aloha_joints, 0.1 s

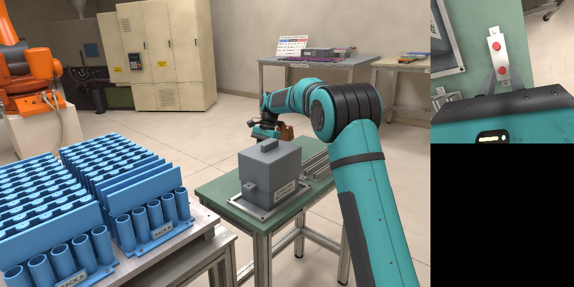R joints 58 30 77 16 85 52, 556 -675 11, 14 31 -94, 92 -39 0, 30. Camera 211 358 536, 43 -82 -38, -90 -44 -8
[1.012, 0.523, 1.342, 0.285, 1.477, 0.905, 0.27]

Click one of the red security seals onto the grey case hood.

[1.012, 0.523, 1.347, 0.285, 1.469, 0.905, 0.27]
